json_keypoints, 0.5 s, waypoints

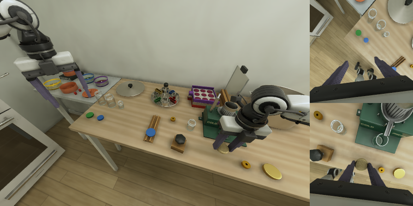R 359 -289 72, 1 0 -100, -16 -99 0, 49. L 480 332 237, 0 0 -100, 58 -82 0, 103. Base. Head 0 41. Camera 154 0 501, 75 0 -66, 0 -100 0
{"right": {"points": [358.6, -288.8, 192.5, 365.0, -254.3, 72.6, 353.7, -322.8, 72.4]}, "left": {"points": [480.2, 332.4, 357.2, 515.5, 282.3, 237.2, 444.7, 382.3, 237.1]}, "base": [0.0, 0.0, 0.000], "head": [0.001, 0.722]}

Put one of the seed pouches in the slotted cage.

{"right": {"points": [456.5, -342.0, 305.7, 471.7, -312.2, 185.7, 441.0, -371.2, 185.6]}, "left": {"points": [480.3, 332.4, 357.1, 515.6, 282.3, 237.1, 444.8, 382.3, 237.1]}, "base": [0.1, -0.1, 0.000]}
